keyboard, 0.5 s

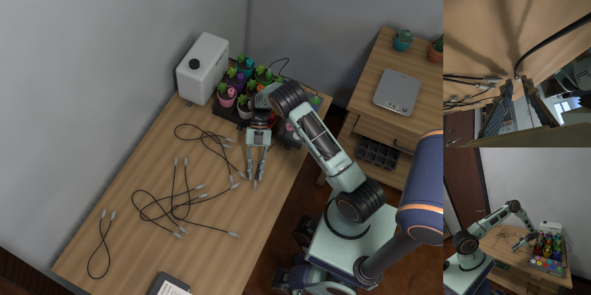R 139 1478 722, -5 64 -76, 100 -1 -8, 24. Base. Camera 1511, 0 87 50, 100 0 0

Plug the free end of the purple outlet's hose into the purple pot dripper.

> a1 f10 s12
